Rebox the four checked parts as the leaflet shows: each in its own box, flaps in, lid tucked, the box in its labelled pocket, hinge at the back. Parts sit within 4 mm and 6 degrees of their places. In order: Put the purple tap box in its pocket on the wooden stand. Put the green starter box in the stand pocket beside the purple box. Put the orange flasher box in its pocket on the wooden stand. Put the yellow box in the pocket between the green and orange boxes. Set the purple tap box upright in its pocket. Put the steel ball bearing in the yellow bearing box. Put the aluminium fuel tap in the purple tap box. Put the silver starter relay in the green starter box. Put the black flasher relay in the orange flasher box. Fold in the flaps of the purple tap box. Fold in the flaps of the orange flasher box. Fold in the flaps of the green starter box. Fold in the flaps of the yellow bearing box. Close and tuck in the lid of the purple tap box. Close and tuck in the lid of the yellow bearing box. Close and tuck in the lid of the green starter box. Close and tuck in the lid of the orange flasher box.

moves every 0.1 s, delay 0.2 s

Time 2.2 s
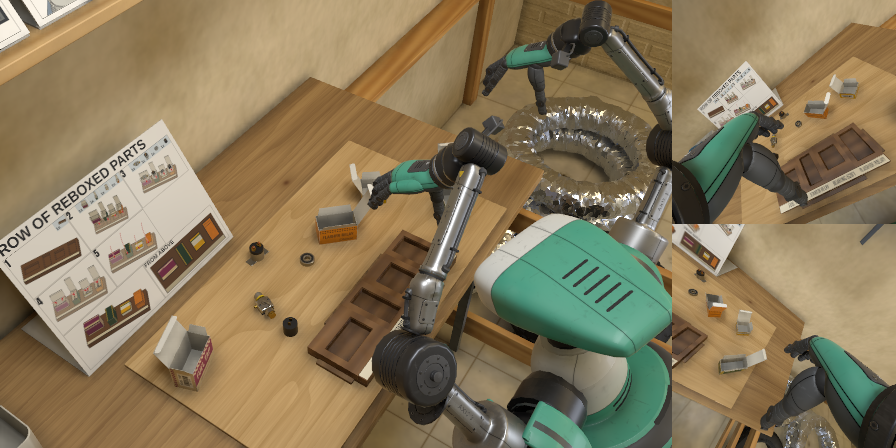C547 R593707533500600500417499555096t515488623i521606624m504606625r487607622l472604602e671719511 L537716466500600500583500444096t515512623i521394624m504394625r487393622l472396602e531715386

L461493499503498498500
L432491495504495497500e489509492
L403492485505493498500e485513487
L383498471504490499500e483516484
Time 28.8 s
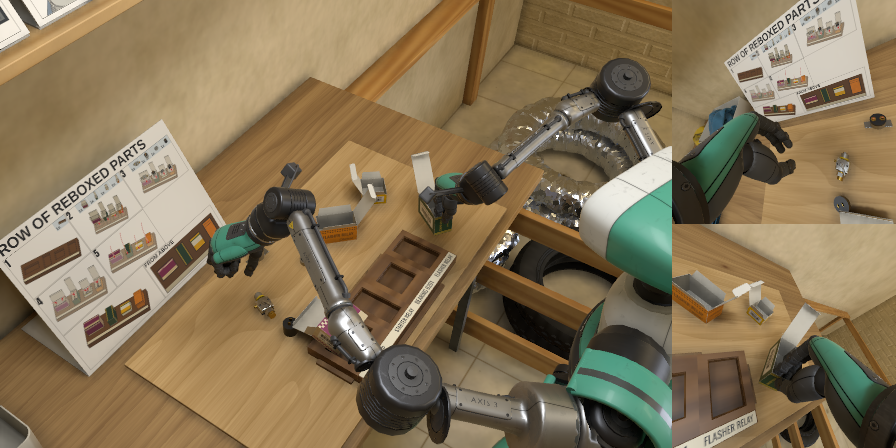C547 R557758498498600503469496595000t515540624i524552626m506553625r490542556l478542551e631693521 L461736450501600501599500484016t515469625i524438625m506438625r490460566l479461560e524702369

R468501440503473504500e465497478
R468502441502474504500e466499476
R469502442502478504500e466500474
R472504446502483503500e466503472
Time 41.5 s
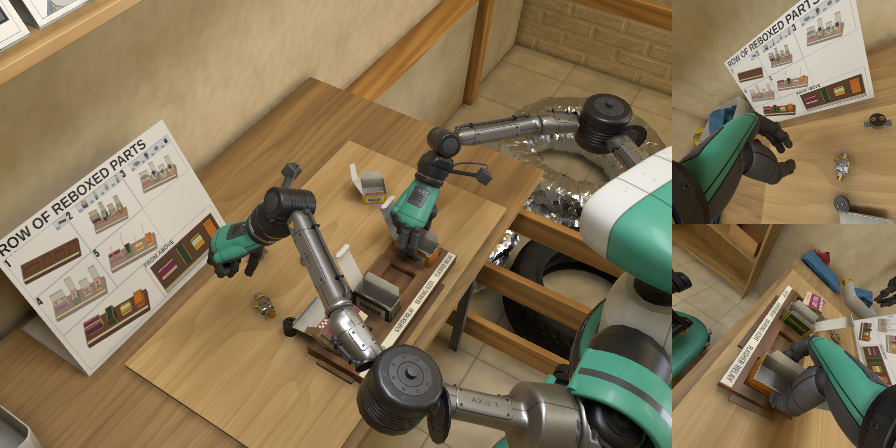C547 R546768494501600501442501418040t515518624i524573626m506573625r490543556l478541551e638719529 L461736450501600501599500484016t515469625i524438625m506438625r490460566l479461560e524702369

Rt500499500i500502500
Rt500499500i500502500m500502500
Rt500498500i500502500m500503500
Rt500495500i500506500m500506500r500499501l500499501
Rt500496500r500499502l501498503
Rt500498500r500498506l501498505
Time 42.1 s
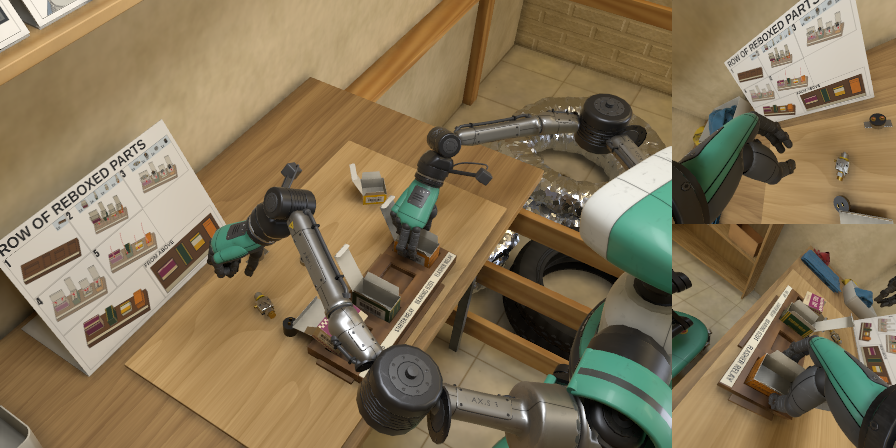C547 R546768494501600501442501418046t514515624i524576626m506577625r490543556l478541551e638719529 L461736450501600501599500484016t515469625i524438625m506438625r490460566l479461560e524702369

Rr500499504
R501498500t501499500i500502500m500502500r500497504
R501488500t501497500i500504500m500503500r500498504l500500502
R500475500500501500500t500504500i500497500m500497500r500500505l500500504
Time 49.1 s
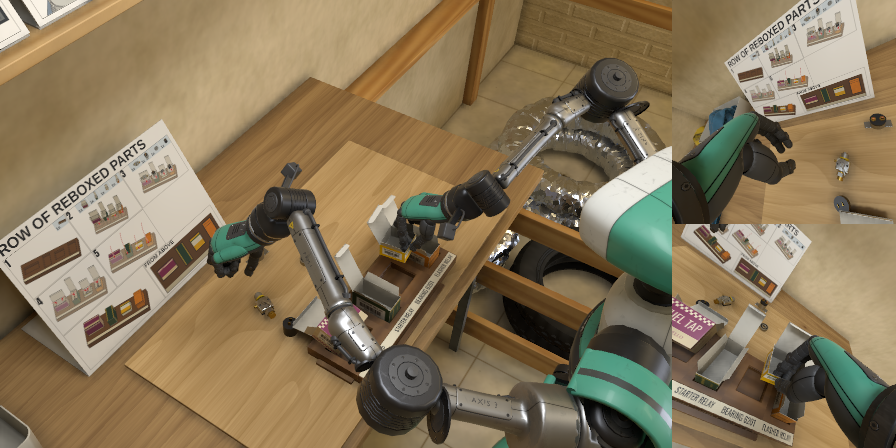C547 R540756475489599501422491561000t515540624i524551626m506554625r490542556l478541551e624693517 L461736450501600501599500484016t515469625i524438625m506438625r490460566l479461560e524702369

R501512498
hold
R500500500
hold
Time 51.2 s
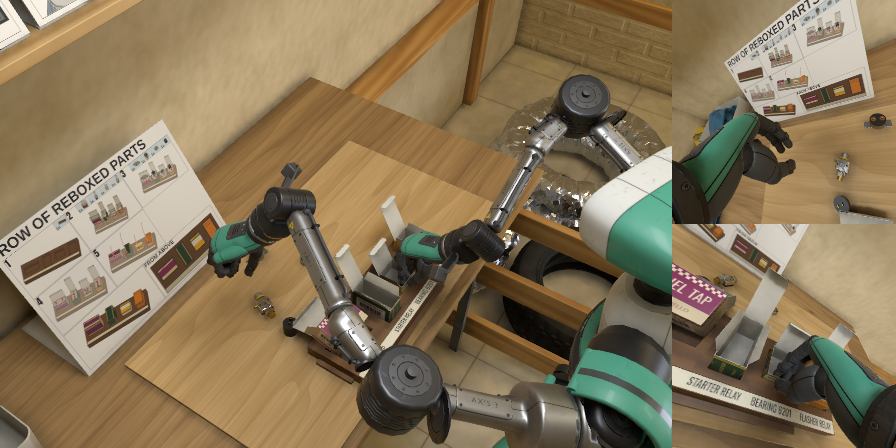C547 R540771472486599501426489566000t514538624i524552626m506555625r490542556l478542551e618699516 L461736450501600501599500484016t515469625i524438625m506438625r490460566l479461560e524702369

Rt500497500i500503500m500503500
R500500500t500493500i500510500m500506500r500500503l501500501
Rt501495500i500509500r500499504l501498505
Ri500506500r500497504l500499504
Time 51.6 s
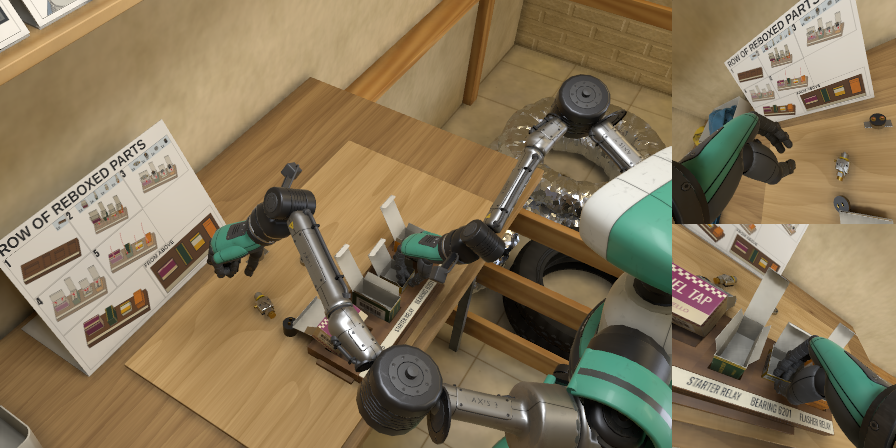C547 R540771472486599501426489566005t514536624i524555626m506558625r490542556l478541551e618699516 L461736450501600501599500484016t515469625i524438625m506438625r490460566l479461560e524702369

Rr500499506l500499502
R500494500l500500502e501494498
R500483500
R500471500t500495500i500505500m501505500r500500502
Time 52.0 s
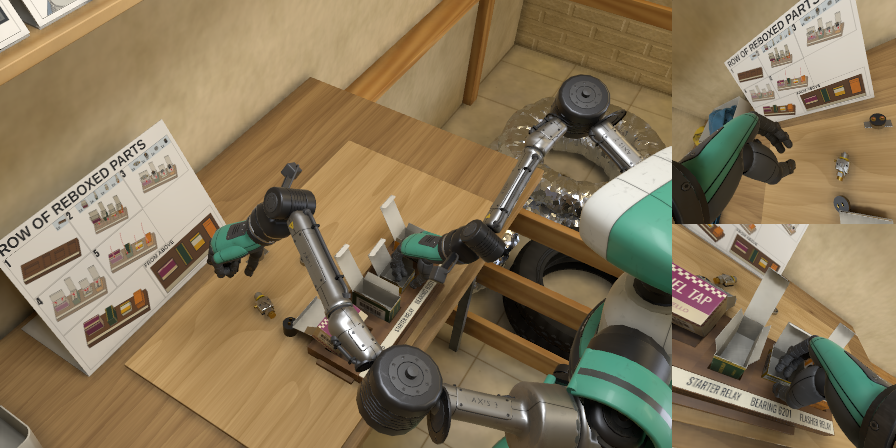C547 R540771472486599501426489566015t515532624i524562626m506562625r490540563l478540555e618698516 L461736450501600501599500484016t515469625i524438625m506438625r490460566l479461560e524702369

R500462499500498500500t500489500i500511500m501511500l501500502
R498454498500492500500t500485500i500515500m500515500e518483503
R494447496499483499500t500483500i500517500m500517500e524482505
R490449494499474499500t500482500i500517500m500517500l500500501
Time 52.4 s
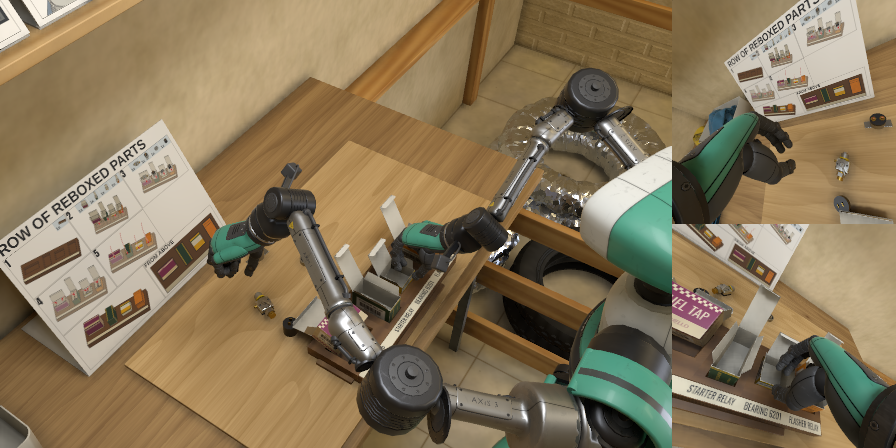C547 R540759472486599501425489565031t515524624i524570626m507570625r490540566l479540558e623693516 L461736450501600501599499484016t515469625i524438625m506438625r490460566l479461560e524702369

R485456490499469499500t500482500i500517500m500517500
R481470487499465498500t500482500i500517500m500517500
R477480484498463498500m500512500
R475490482498462498500
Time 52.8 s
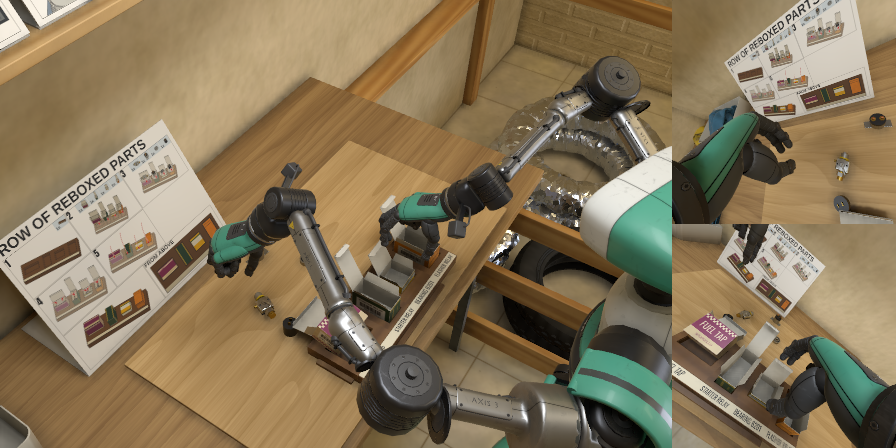C547 R535740469488599496406490534076t515502625i524593626m506592625r490540566l479540559e629691519 L461736450501600501599500484016t515469625i524438625m506438625r490460566l479461560e524702369

R474497480499462498500e477518496
R473504479499462498500e469521491
R472509478499462498500e462524485
R470514477500461498500
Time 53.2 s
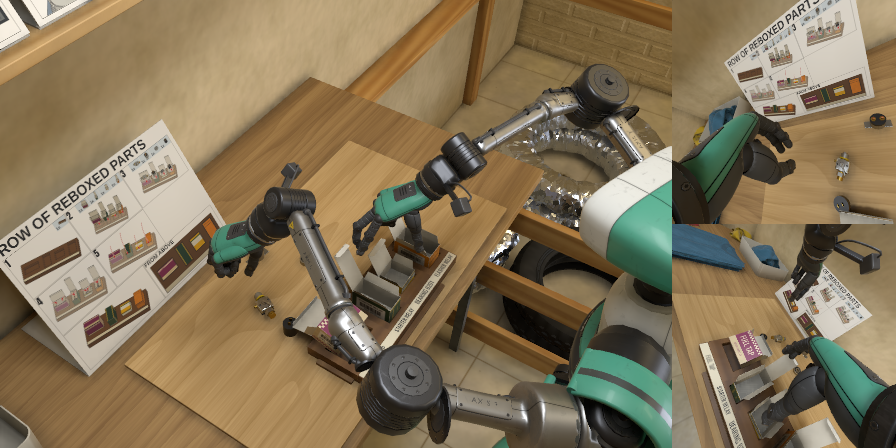C547 R526736462496599491402494483093t515493624i524601626m506601625r490540566l479540559e620697517 L461736450501600501599500484016t515469625i524438625m506438625r490460566l479461560e524702369

R468519476500461498500
R468522475500464498500
R470525475501468499500
R474524477501477500500
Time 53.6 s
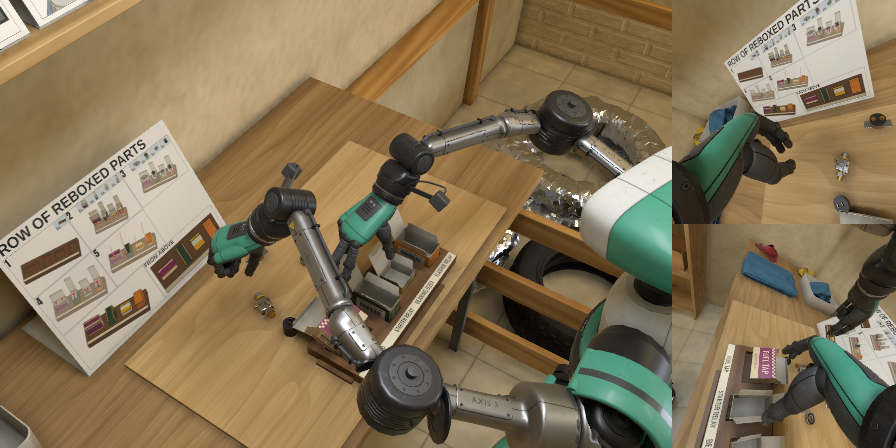C547 R514742453504599490423497436093t515493624i524601626m506601625r490540566l479540559e602709505 L461736450501600501599500484016t515469625i524438625m506438625r490460566l479461560e524702369

R479521482500488500500
R486515490
R494507496
hold
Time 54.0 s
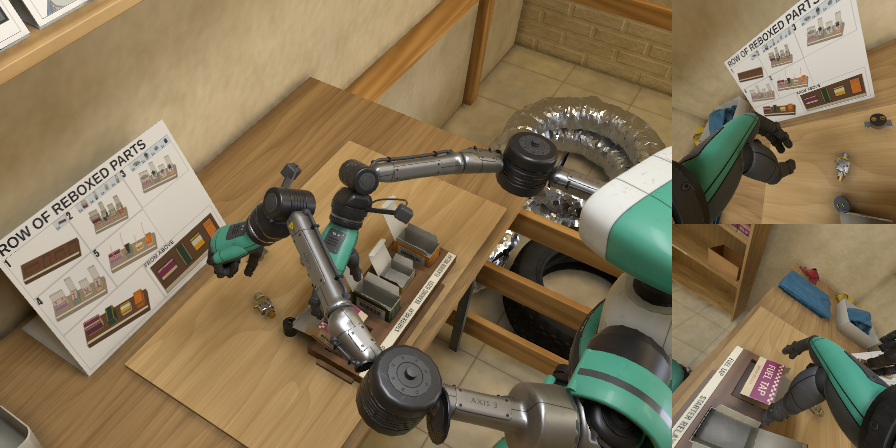C547 R504751444509599492444498417093t515493624i524601626m506601625r490540566l479540559e590715489 L461736450501600501599500484016t515469625i524438625m506438625r490460566l479461560e524702369

hold
hold
hold
R500500500
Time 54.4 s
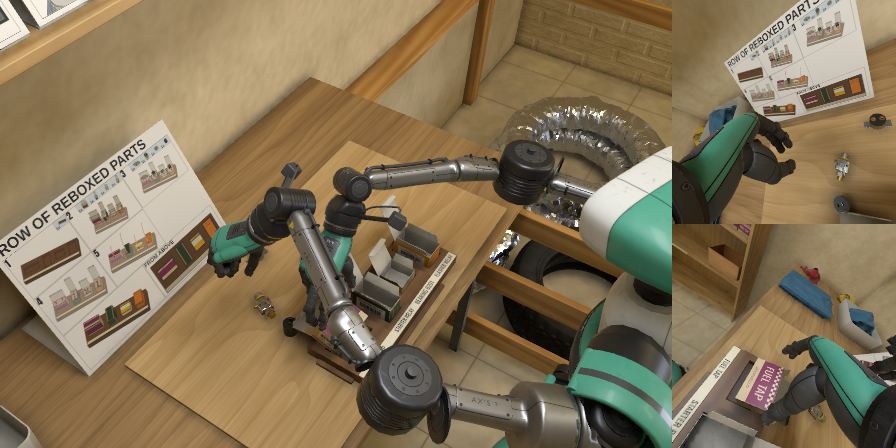C547 R503752444508599492443498418093t515493624i524601626m507601625r490540566l479540559e590716489 L461736450501600501599500484016t515469625i524438625m506438625r490460566l479461560e524702369

R500504500
R501511501500500501500
R502517501e503505507
R502519501
R502518500
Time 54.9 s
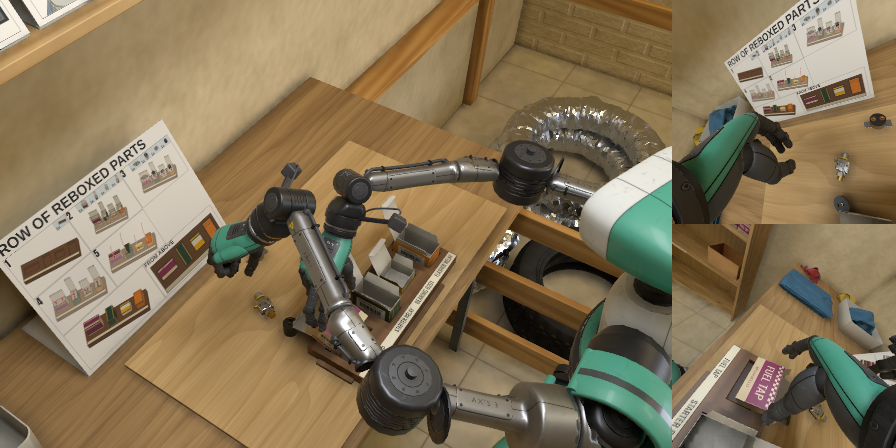C547 R503755444507599493443498418093t515493624i524601626m506601625r490540566l479540559e591717491 L461736450501600501599500484016t515469625i524438625m506438625r490460566l479461560e524702369

R502516499
R501513499
R501510499
R501508499t500504500i500497500m500495500
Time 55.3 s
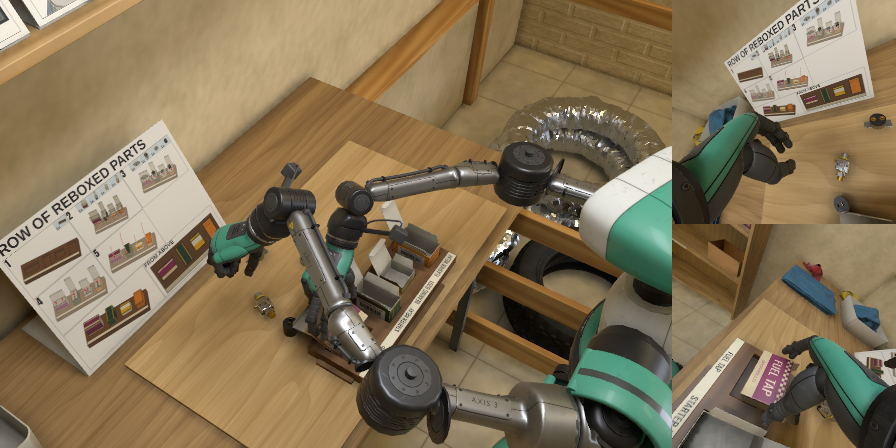C547 R504762444507599493443498418093t515493624i524601626m506601625r490540566l479540559e591720492 L461736450501600501599499484016t515469625i524438625m506438625r490460566l479461560e524702369

hold
Rt500504500i500497499m500495500
R500499500t500504500i500497500m500495500
Rt500504500i500497500m500495500
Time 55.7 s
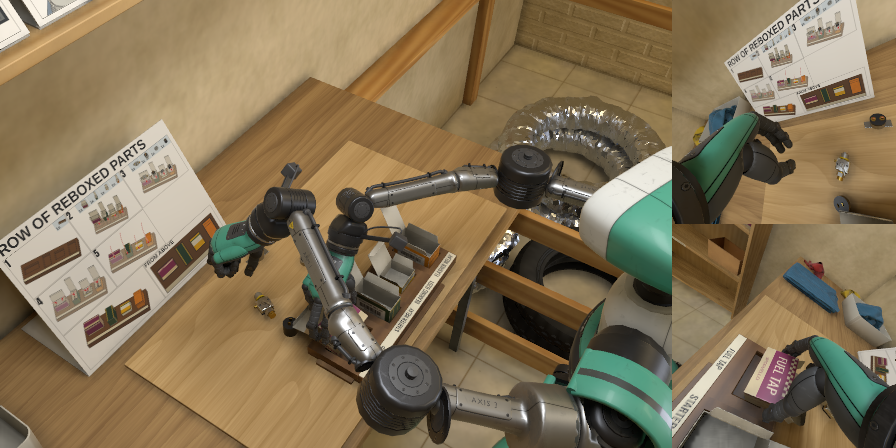C547 R504765444507599493443498418086t515497625i524598626m506597625r490540566l479540559e591721492 L461736450501600501599500484016t515469625i524438625m506438625r490460566l479461560e524702369

Rt500504500i500496500m500499500
Rt500498500m500501500
Rt500502500i500501500m500499500
Rt500507501i500499501m500496500r500500499l500500499
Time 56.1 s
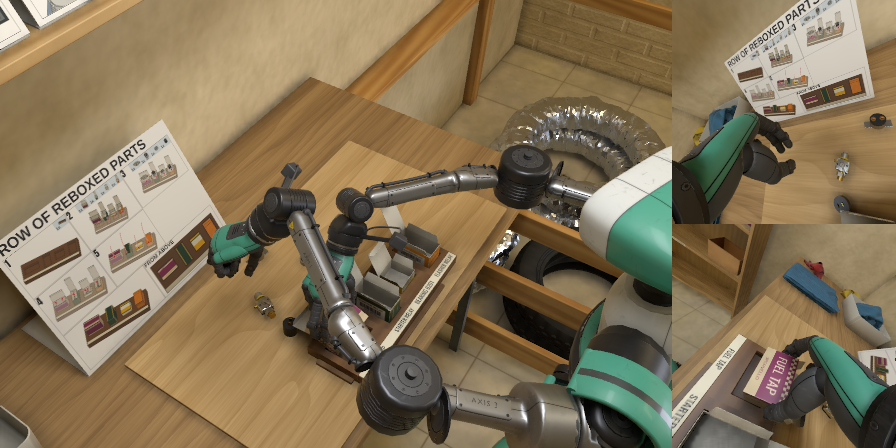C547 R504764444507599493443498418080t515499624i524594626m506594625r490540566l479540559e591721492 L461736450501600501599499484016t515469625i524438625m506438625r490460566l479461560e524702369

Rt500512501i500496501m500494500r500500497l500500497
R501498499502500503500t500512501m500493500l501500497
R503495498505500508500r500500497
R505492497509500514500r500500497l501501498
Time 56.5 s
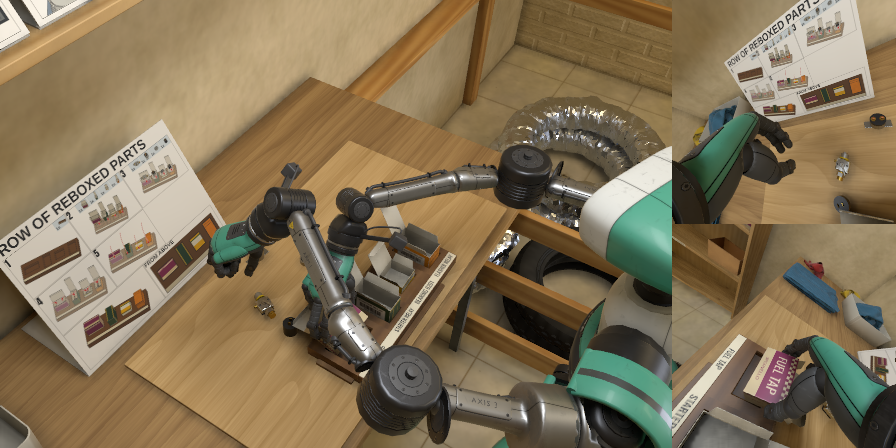C547 R504764444507599493443498418079t515500625i524595626m506594625r490540564l478540557e592721493 L461736450501600501599499484016t515469625i524438625m506438625r490460566l479461560e524702369

R508491496513501518500l500500498
R509492495515501521500r500500497l500500498e518475522
R510494494515500522500l500500498e516472517
R510496493515499522500r500501497l500501498
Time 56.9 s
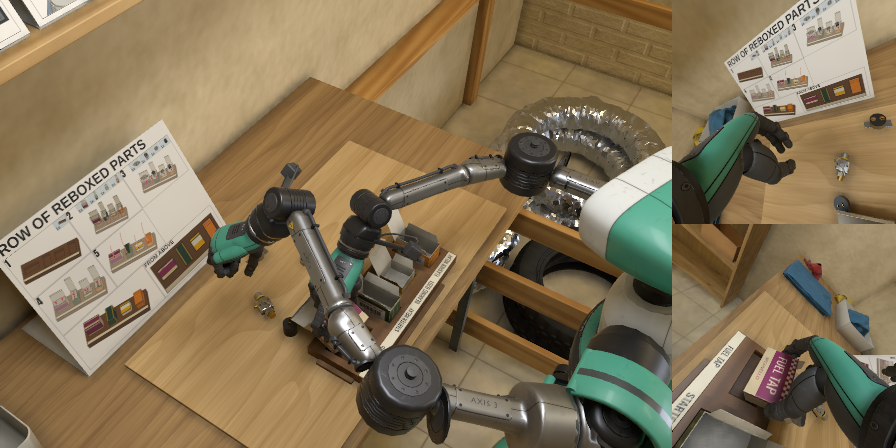C547 R505762443487599507443499418078t515501625i524594626m506594625r490540561l479540554e597715501 L461736450501600501599499484016t515469625i524438625m506438625r490460566l479461560e524702369

R510499493515500521500
R510500493515500521500
R510502493515500522500r499501499l500501499
R511503492515499522500
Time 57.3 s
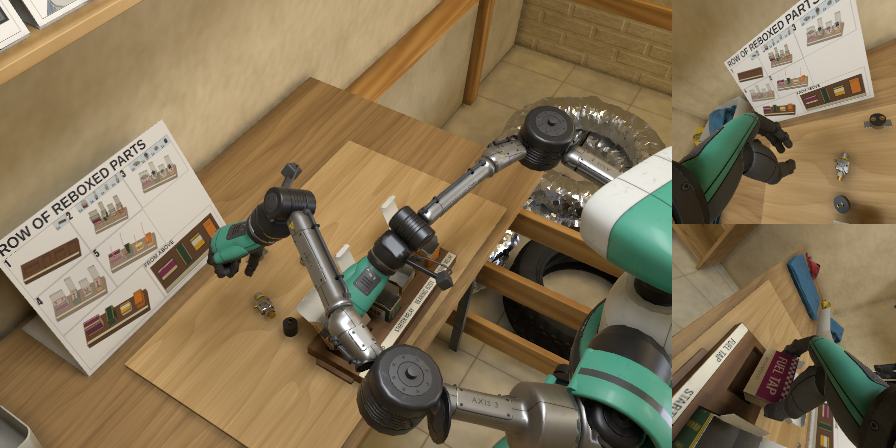C547 R508760442459587527443499418078t515501625i524594626m506594625r491541558l479541552e602705504 L461736450501600501599499484016t515469625i524438625m506438625r490460566l479461560e524702369

R510504492515500522500
R509505493515500522500r500501499l500500499
R508506493515500522500
R507506494513500519500e492516494
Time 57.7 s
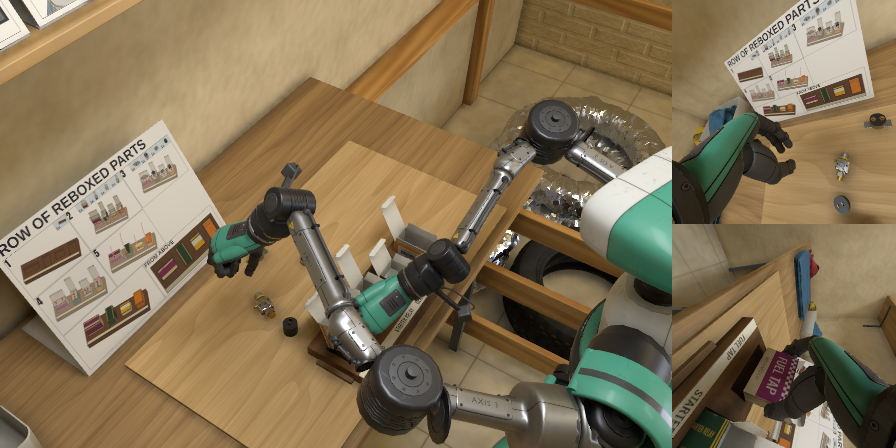C547 R511761439437564543444500417078t515501625i524594626m507594625r490541557l478542551e602708505 L461736450501600501599499484016t515469625i524438625m506438625r490460566l479461560e524702369

R505504496510500515500
R503502498506500509500
hold
hold
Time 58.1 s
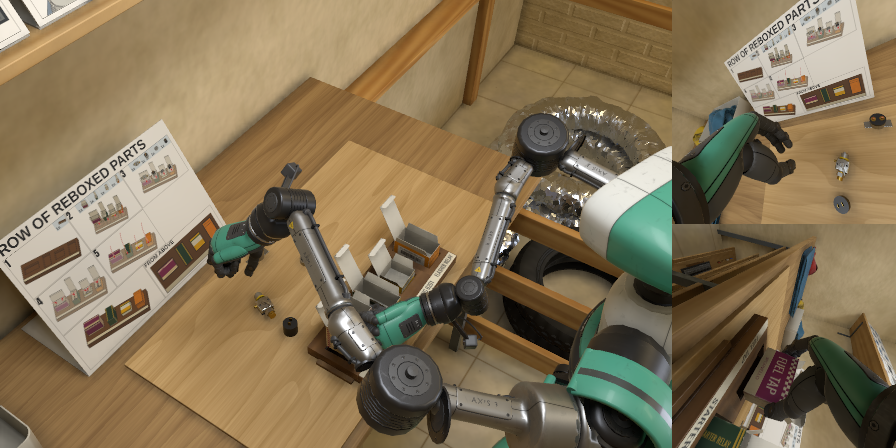C547 R513762438424540552444500417078t515501625i524594626m507594625r490542556l478542551e599713503 L461736450501600501599499484016t515469625i524438625m506438625r490460566l479461560e524702369

hold
R500502500500500497500
R500504500500499495500
R500506500
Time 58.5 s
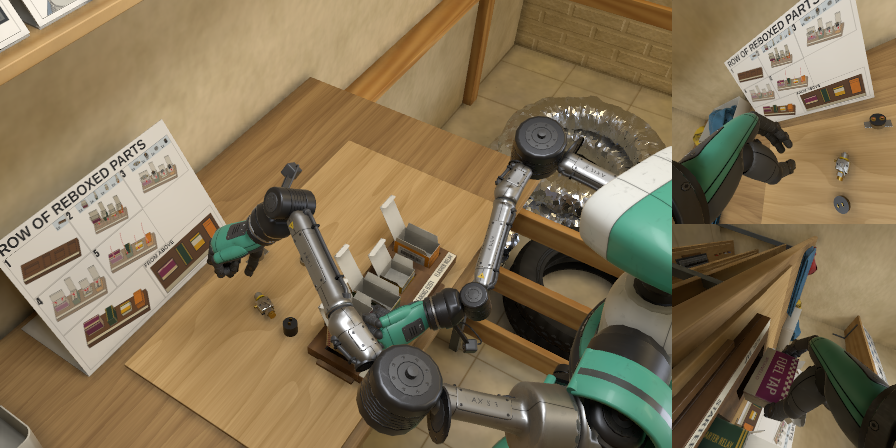C547 R513763437424539552444500417078t515501625i524594626m507594625r490542556l478542551e599713503 L461736450501600501599500484016t515469625i524438625m506438625r490460566l479461560e524702369

R501508500
R501510500
R501510500
R500506500
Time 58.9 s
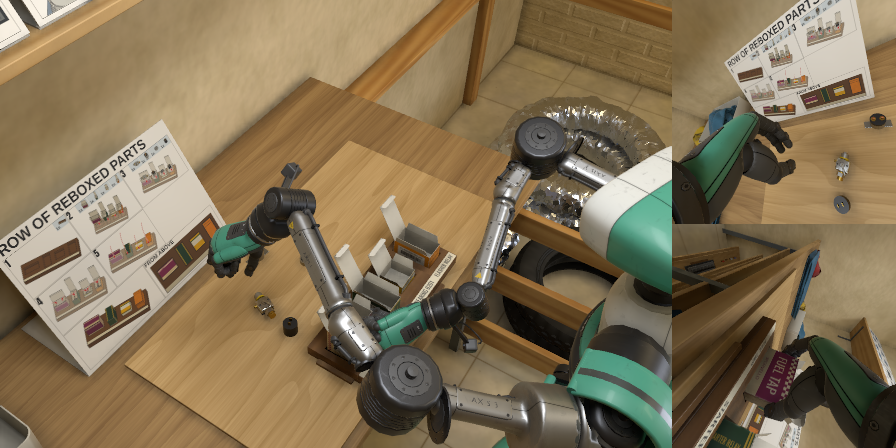C547 R513766437425542551444502417078t515501625i524594626m507594625r490542556l478542551e599714503 L461736450501600501599500484016t515469625i524438625m506438625r490460566l479461560e524702369

hold
R500500500
hold
hold
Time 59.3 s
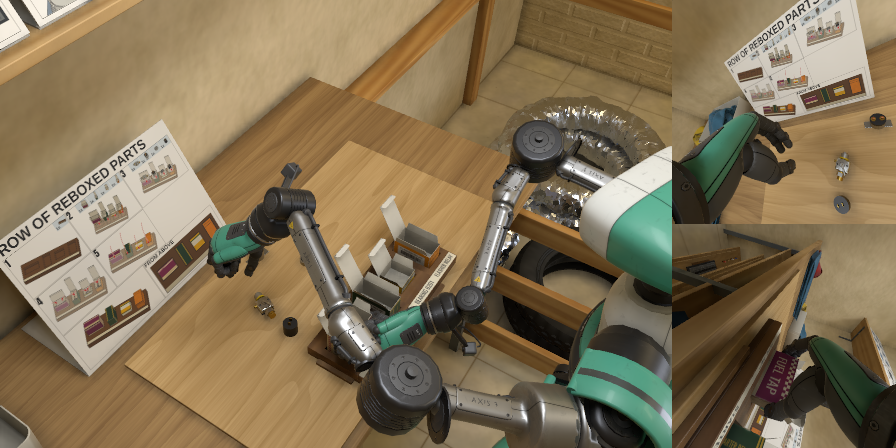C547 R513767437425542551444502417078t515501625i524594626m507594625r490542556l478542551e599715503 L461736450501600501599500484016t515469625i524438625m506438625r490460566l479461560e524702369

Lt500501500i500498501
Lt500510502i499487503m499507494
Lt500525502i497472502m499518476
Lt500536499i493465498m500519459
Lt500532496i494471495m501508462
Li495484496m501501478
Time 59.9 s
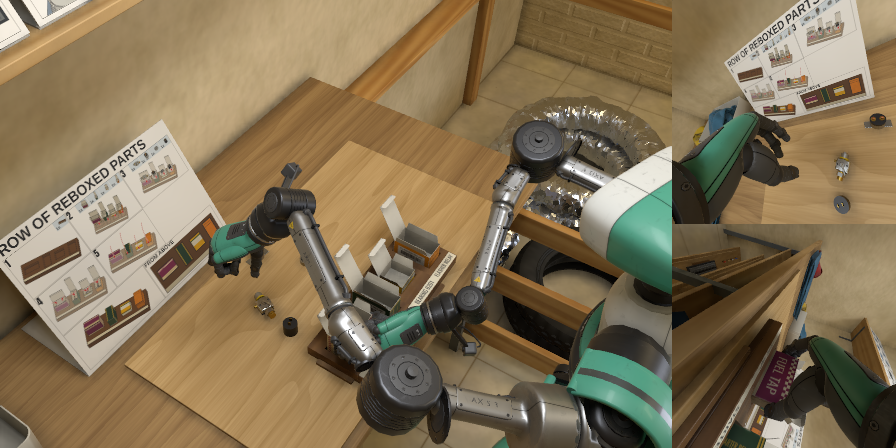C547 R513767437425542551444502417078t515501625i524594626m507594625r490542556l478542551e599715503 L461736450501600501599500484044t515493627i520410628m505456599r490460566l479461560e524702369

Lm501500492
Lm500500495
Lm500499497
hold
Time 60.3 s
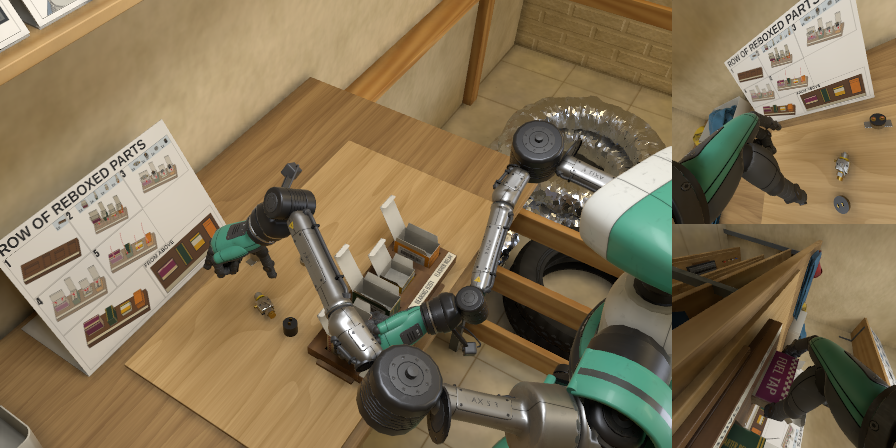C547 R513767437425542551444502417078t515501625i524594626m507594625r490542556l478542551e599715503 L461736450501600501599500484071t515512623i515394624m506457576r490460566l479461560e524702369

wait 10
Rt501508501m500495500r500501500
Rt500503500i500499500m500498500
Rt500499500i500501500m500501500r500499500
Rt500499500i500502500m500502500r500499500
Rt500498500i500502500m500502500
Rt500498500i500502500m500502500
Rt500496500i500504500m500505500r500500501l500499501
Rt500496500m500505500r500498503
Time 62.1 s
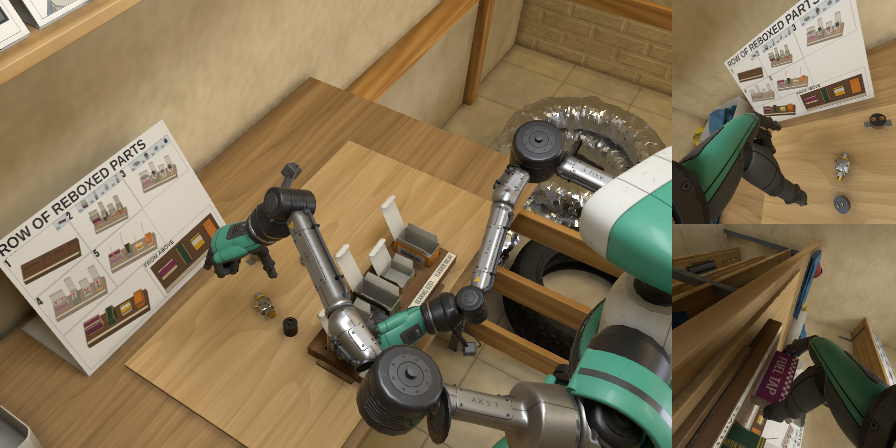C547 R513767437425542551444502417083t515498625i524597626m507596625r490542556l478542551e599715503 L461736450501600501599500484072t515512623i515394624m506456574r490460566l479461560e524702369

Rt500496500r500499506l500499504
hold
R502499499i500501500r500500503l501499506 Lt500492502i499508502
R508498495r500500502 Lt500486502i499514502
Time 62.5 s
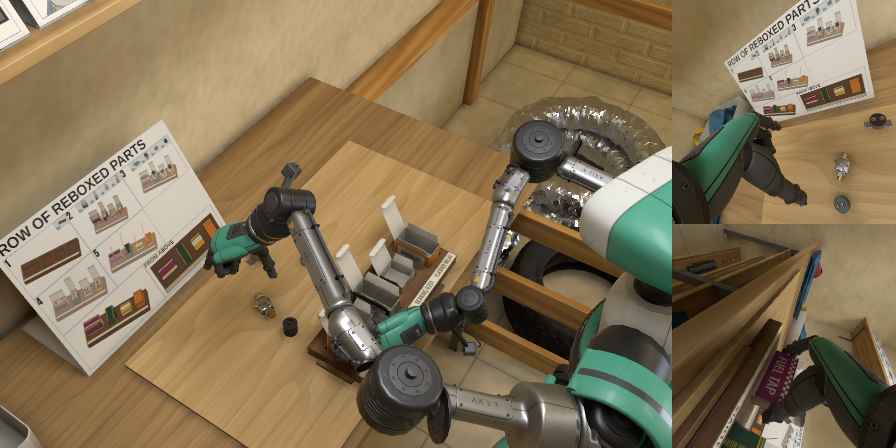C547 R513767437425542551444502417093t515493624i524601626m507601626r490540561l478540553e599715503 L461736450501600501599500484072t515512623i515394624m506456574r490460566l479461560e524702369

R516495490r500500502l501499504e499495498 Lt501484501i500516501
R522488486r500500502e499491497 Lt500488500i500511500
R523481485499500499500r500500502e500488498 Lt500490500i500510500
R517474492497502496500r500500502e503483500 Lt500488500i500512500
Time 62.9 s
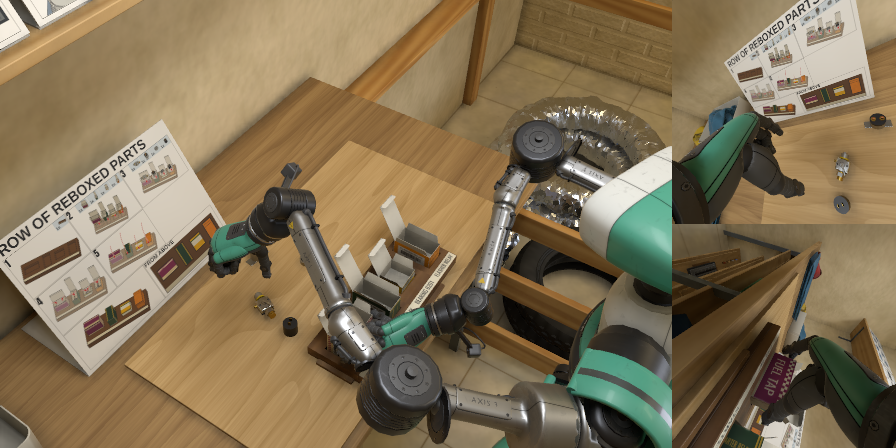C547 R517766435425542551445502417094t515493624i524602626m507601625r490540564l479539559e599714503 L461736450501600501599499484048t515497625i515411626m506456574r490460566l479461560e524702369

R510470503495504493500 Lt500499500i500503500
R505463522492506488500 Lt500494500i500503500m500500499r500500499l500500499
R506461537488508483500 Lt500501500i500503500m500500499r500500501l501500500
R507462553485510480500 Lt500497500i500505500m500501500
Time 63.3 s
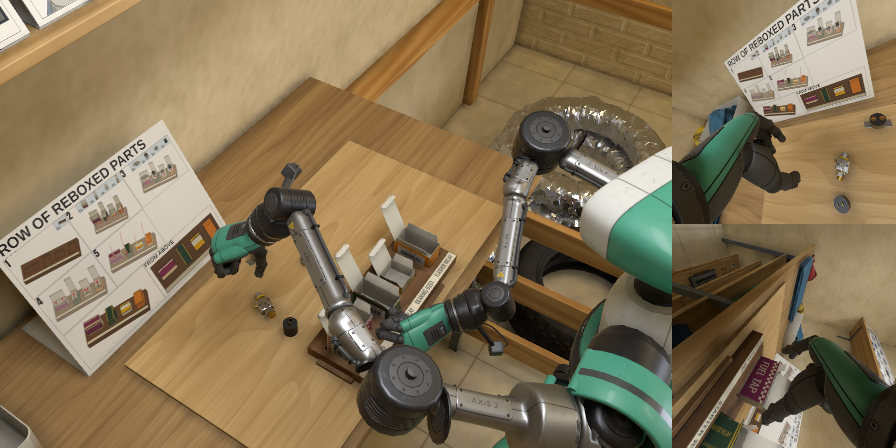C547 R523756433429549551442502418094t515493624i524602626m507601625r490540566l479539560e602706505 L461736450501600501599499484035t515488625i515420626m506456574r490460566l479461560e524702369

R508466562483510479500 L501501501t500496500m500500501r500500501
R509471567482510480500e548492531 L504509506
R509475569481510481500e545499526 L509517513t500498500i500504500r500500499e501502502
R509480571481510482500e540505521 L518523527500500501500t501494499i501508499m500500498r500500498l500500499e500505514
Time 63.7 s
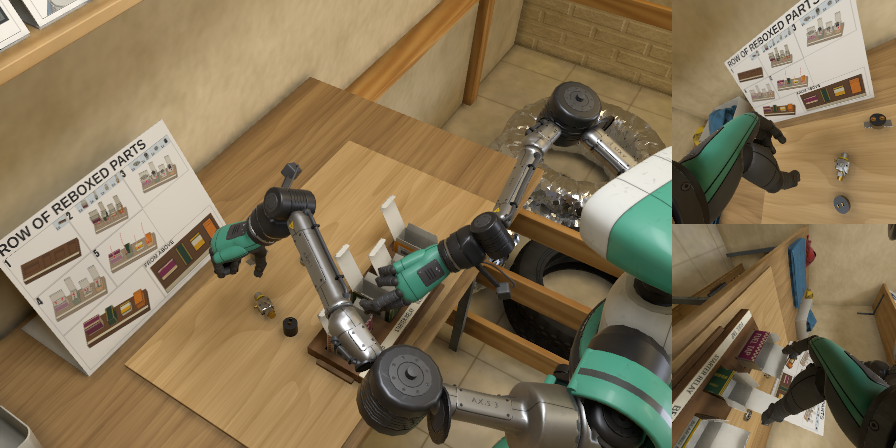C547 R527743454452575545433502426094t515493624i524602626m507601625r490540566l479539560e620700518 L461736450501600501599500484029t515484625i515424626m506457574r490460566l479461560e524702370

R509484573482510483500 L525526539t500499500i500500499m500500499r499500500l499500500e501507525
R510486574482509484500 L531525550500500501500i500497500
R511489574482509485500 L534524553500500501500m500500501r500500501l500500501
R511491573482508487500 L535525553500500502500
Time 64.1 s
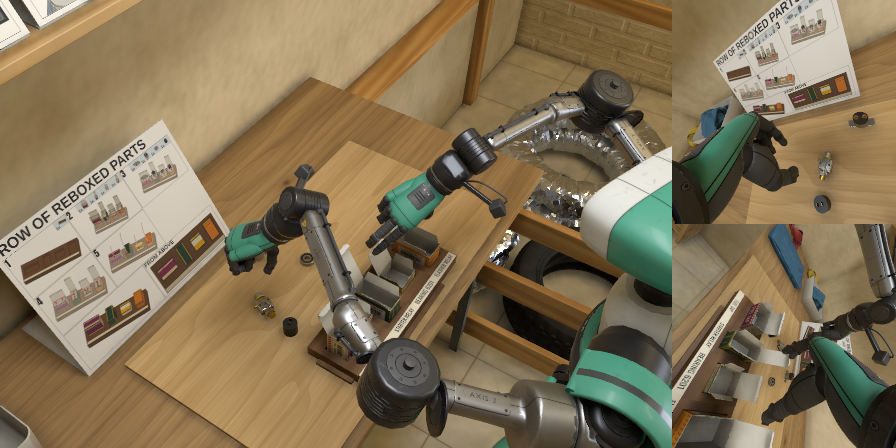C547 R532736481476593528424501435094t515492624i524602626m507601625r490540566l479539560e634703525 L469746462500600502599500484023t515480624i515428625m506457573r490460566l479461559e524704379

R511494572484508488500e508508504 L534526551
R511497570487506490500e504506502 L531529546
R511500565491505493500e500504501 L526530540501500501500
R509505550495503496500e499505501 L517528526
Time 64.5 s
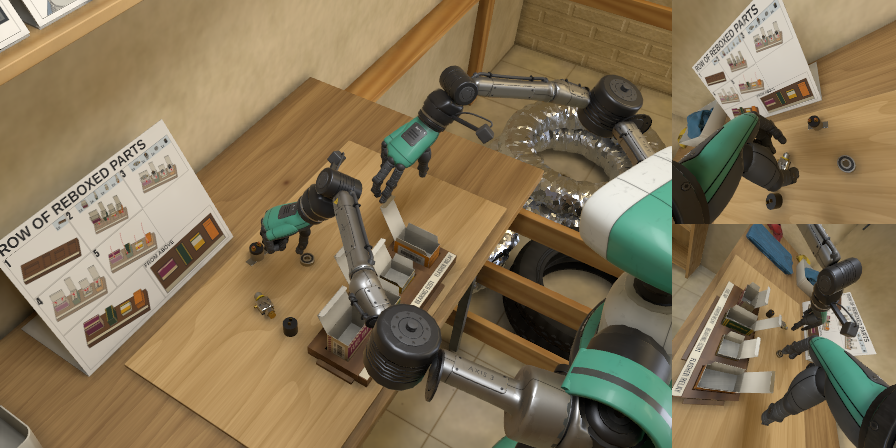C547 R538733509495600506418499443094t515492624i524602626m507601625r490540566l479539560e639707527 L483756483498600501599502484026t515482625i515425625m506457574r490460566l479461560e529709396

R506507534 L509521514501500501500
R503506516 L503512504
hold
hold
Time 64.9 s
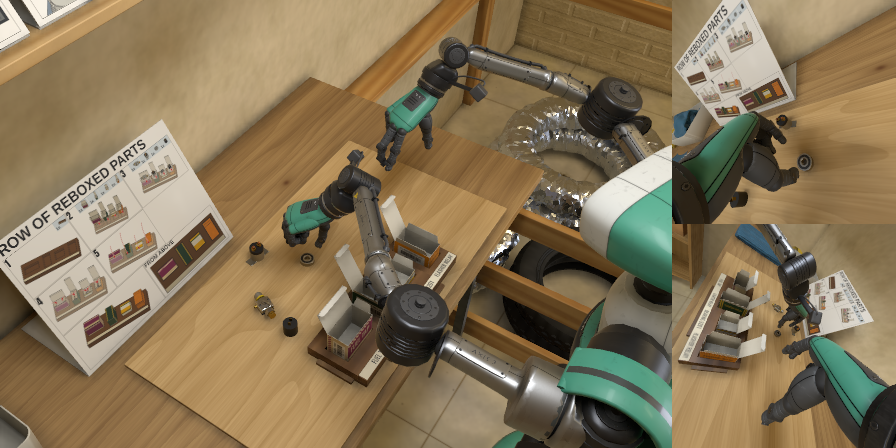C547 R542735528500600499416499446094t515492624i524602626m507601625r490540566l479539560e639709528 L489766492497600502599503484026t515482625i515425625m506457574r490460566l479461560e532713403

hold
hold
L501508500
L501516499
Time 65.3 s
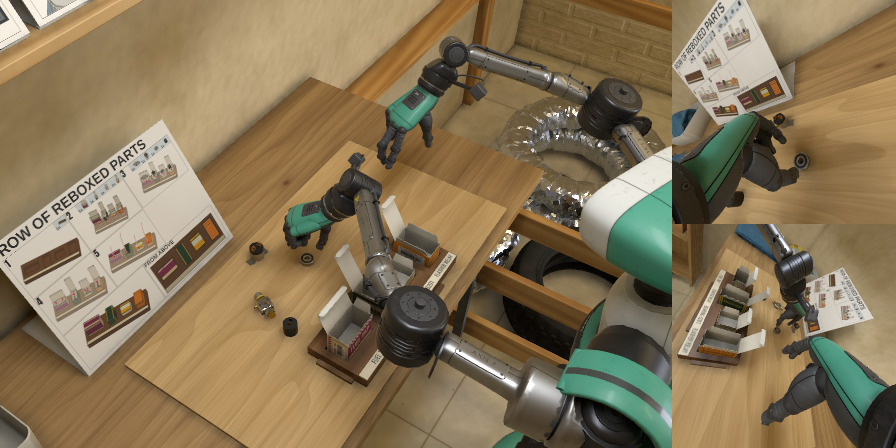C547 R542735528500600500416500446094t515492624i524602626m507601625r490540566l479539560e639709528 L489767492497600502599503484026t515482625i515425625m506457574r490460566l479461560e532713403

L501523499e500507500
L501524499
L501520500
L501515500
